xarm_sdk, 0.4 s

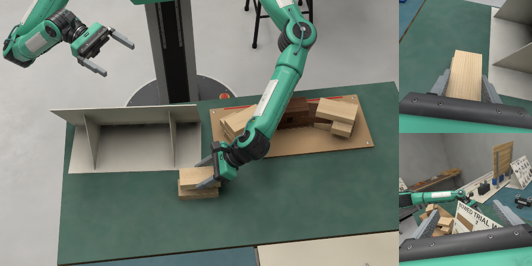R 507 -165 369, 66 74 -14, 74 -67 -4, 110. L 730 27 65, -4 -76 -65, -100 6 -1, 59. Base. Camera 1701 -15 1516, -62 3 -79, 12 99 -5
right.set_servo_cartesian([507.1, -164.7, 369.4, -165.8, -81.4, 33.7])
right.set_gripper_position(850)
left.set_servo_cartesian([730.0, 26.7, 65.4, -179.4, -49.2, -93.8])
left.set_gripper_position(460)
base.move(0.0, 0.0, 0.0)

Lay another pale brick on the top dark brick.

right.set_servo_cartesian([506.4, -163.8, 369.8, -166.6, -81.4, 34.4])
left.set_servo_cartesian([681.8, 84.4, 106.3, -179.3, -49.4, -90.4])
left.set_gripper_position(373)
base.move(-0.2, 0.1, 0.0)
